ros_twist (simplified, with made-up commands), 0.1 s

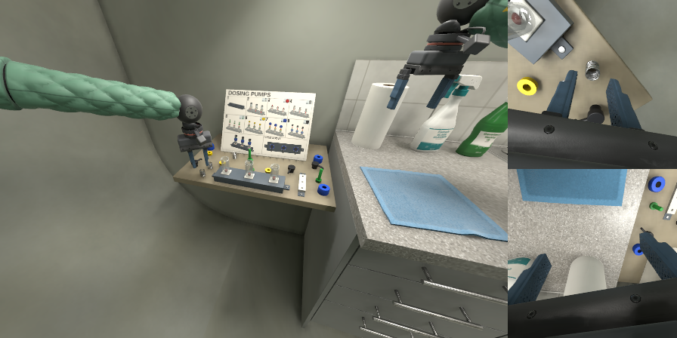R 599 -487 301, 0 0 -100, 0 100 0, 110. L 716 157 60, 0 -1 -100, -27 96 0, 37. Camera 148 -9 427, 81 -6 -58, -8 -100 0

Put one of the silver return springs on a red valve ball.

right_twist: {linear: {x: -0.001, y: 0.003, z: 0.002}, angular: {x: 0.00, y: 0.00, z: 0.00}}
right_gripper: {position: 0.110}
left_twist: {linear: {x: 0.002, y: 0.002, z: -0.010}, angular: {x: 0.00, y: 0.00, z: 0.00}}
left_gripper: {position: 0.037}
